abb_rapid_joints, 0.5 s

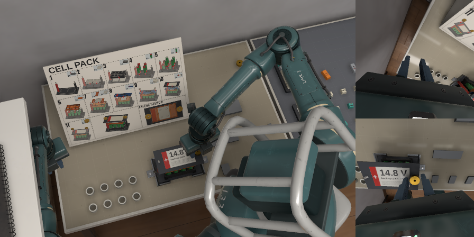R joints 86 32 -106 123 -103 77 105, 325 -85 904, 0 0 -100, -21 -98 0, 32. L joints 77 38 -84 68 81 -85 -162, 568 273 917, -1 0 -100, -20 -98 0, 26. Torso joints 433. Base. Camera 11 309 2144, 32 -31 -90, -67 -74 2
T_ROB_R: MoveAbsJ [86.2,32.0,-106.0,123.2,-102.7,76.7,105.1], vmax, fine, tool0;
T_ROB_R: g_MoveTo 32.4;
T_ROB_L: MoveAbsJ [77.5,38.1,-83.8,68.2,81.4,-85.2,-161.9], vmax, fine, tool0;
T_ROB_L: g_MoveTo 26.0;
Set_torso [433.1];
Set_base [0.0,0.0,0.0];

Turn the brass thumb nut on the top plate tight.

T_ROB_R: MoveAbsJ [89.4,30.9,-110.2,123.2,-102.2,73.0,43.3], vmax, fine, tool0;
T_ROB_L: MoveAbsJ [77.1,38.0,-83.9,67.9,81.3,-84.8,-162.0], vmax, fine, tool0;
Set_torso [437.3];
